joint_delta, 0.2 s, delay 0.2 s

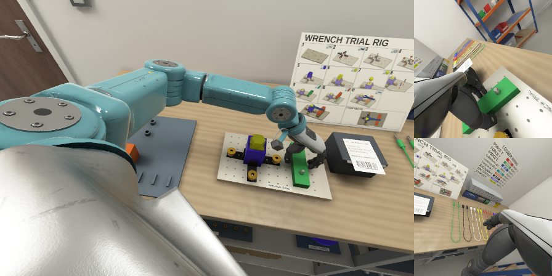R joints 145 50 -124 100 94 -64 46, 537 -279 345, 1 1 -100, 100 0 1, 96, tips 15 -12 123, 21 106 124, 4 106 125. L joints 70 41 -80 96 68 -46 4, 523 117 37, 2 -2 -100, -63 78 -3, 50, tips 15 -14 124, 24 -79 125, 6 -79 125. Torso joints 346. Base. Head 50 50. Camera 105 59 518, 42 49 -76, 76 -65 0

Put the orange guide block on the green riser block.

Rt500500500m500500500 L534510499523520476513502t500501500i500499500m500499500 B500500500 E499500
